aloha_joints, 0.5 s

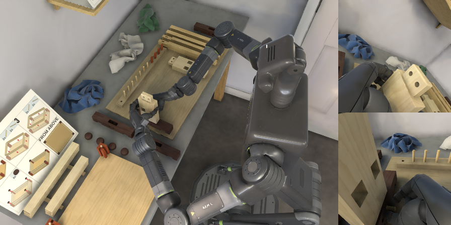R joints 66 52 -97 112 7 -42 134, 494 -117 28, 22 64 -74, 95 -32 1, 3, tips 15 34 124, 17 59 126, 6 45 63, -10 42 56, -22 42 51. L joints 47 27 -56 94 86 -26 44, 492 -77 158, -24 -93 -27, -97 25 -1, 74, tips 16 -3 125, 22 -92 125, 5 -92 125, -11 -92 122, -28 -90 109. Torso joints 287. Base. Camera 183 617 1223, 16 -53 -83, -97 -25 -3
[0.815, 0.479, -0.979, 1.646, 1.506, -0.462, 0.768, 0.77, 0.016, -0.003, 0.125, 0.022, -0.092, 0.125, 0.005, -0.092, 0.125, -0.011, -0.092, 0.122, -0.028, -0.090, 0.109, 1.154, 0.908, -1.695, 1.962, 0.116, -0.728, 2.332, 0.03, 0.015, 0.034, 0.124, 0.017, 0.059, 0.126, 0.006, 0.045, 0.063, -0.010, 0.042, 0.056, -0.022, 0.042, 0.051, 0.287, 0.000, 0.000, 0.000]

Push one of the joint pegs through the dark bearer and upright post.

[0.812, 0.478, -0.982, 1.640, 1.510, -0.465, 0.759, 0.62, 0.012, -0.037, 0.121, 0.020, -0.074, 0.125, 0.004, -0.082, 0.124, -0.011, -0.088, 0.122, -0.028, -0.090, 0.109, 1.155, 0.907, -1.695, 1.961, 0.117, -0.727, 2.332, 0.15, 0.015, 0.025, 0.124, 0.016, 0.064, 0.125, 0.006, 0.045, 0.071, -0.010, 0.040, 0.064, -0.021, 0.040, 0.057, 0.287, 0.000, 0.000, 0.000]
